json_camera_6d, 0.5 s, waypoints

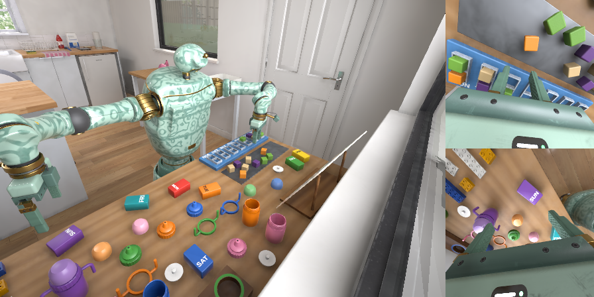R -439 153 546, -3 86 51, -35 -49 80, 110. L 178 -49 1146, -4 85 52, -49 44 -75, 40. Base. Camera 1411, 4 -86 -51
{"right": {"position": [-0.439, 0.153, 0.546], "rotation": [-0.937, 0.156, -0.314, -0.349, -0.490, 0.799], "gripper": 0.110}, "left": {"position": [0.178, -0.049, 1.146], "rotation": [0.870, 0.286, -0.402, -0.492, 0.435, -0.754], "gripper": 0.040}, "base": [0.000, 0.000, 0.000]}

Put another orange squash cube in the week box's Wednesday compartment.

{"right": {"position": [-0.439, 0.154, 0.546], "rotation": [-0.937, 0.157, -0.314, -0.349, -0.491, 0.798], "gripper": 0.110}, "left": {"position": [0.219, -0.015, 1.124], "rotation": [0.949, 0.188, -0.253, -0.314, 0.481, -0.818], "gripper": 0.040}, "base": [0.000, 0.000, 0.000]}
